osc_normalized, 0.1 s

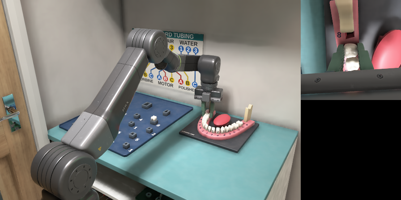R 762 -54 47, 0 0 -100, 18 -98 0, 24. Base. Camera -256 -512 595, 73 55 -40, 59 -81 -4

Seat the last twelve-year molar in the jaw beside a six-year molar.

[0.000, 0.000, 0.000, 0.000, 0.000, 0.000, 0.30, 0.000, 0.000, 0.000]
